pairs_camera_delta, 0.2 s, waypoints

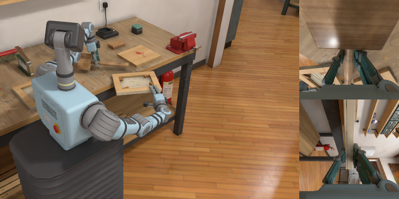R 22 -54 1774, -22 -58 78, 5 -81 -58, 20. L -327 -227 1911, 13 80 59, -7 -59 81, 24. Camera 1005, 5 -81 -59

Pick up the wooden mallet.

R: position x=+0 y=+0 z=-1 rotation rx=+0.0 ry=+0.2 rz=-0.1 grip=-18 | L: position x=+21 y=-22 z=-12 rotation rx=+2.1 ry=+2.4 rz=-2.3 grip=-24
